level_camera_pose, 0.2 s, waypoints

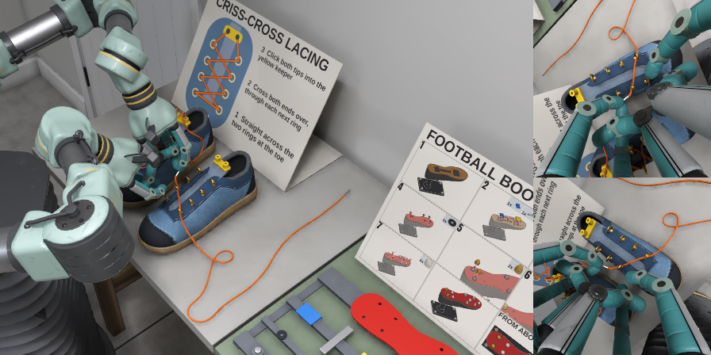R -206 875 889, 53 78 34, -55 62 -57, 18, tips 0 24 115, 12 7 147, -12 7 147. L -175 874 933, 35 92 -18, -72 14 -68, 10, tips 0 -28 102, 5 -3 144, -4 -3 144. Base. Camera 1000, 0 70 72, 100 0 0
R449719472553578534445562443018t500500500i500500500m500500500 L456718483535592482428514432010t500500500i500500500m500500500 B500500500

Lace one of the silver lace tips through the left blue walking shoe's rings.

R452715473543584534437554444018t500499500 L458718482517594471424494435021i481502488m519502488
